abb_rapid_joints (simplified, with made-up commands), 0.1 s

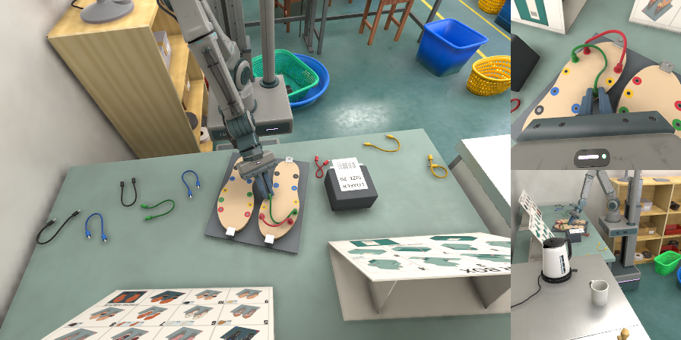R joints 32 23 41 141 2 -18 -23, 509 81 847, 61 25 -75, 38 -92 0, 10. Torso joints 424. Camera 884 64 1516, -57 -2 -82, 8 99 -8
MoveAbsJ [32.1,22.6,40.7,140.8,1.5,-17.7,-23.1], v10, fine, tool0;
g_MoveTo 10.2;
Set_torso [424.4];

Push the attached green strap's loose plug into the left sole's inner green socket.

MoveAbsJ [30.0,24.5,38.5,140.3,2.4,-18.5,-24.4], v100, fine, tool0;
g_MoveTo 0.2;
Set_torso [423.5];
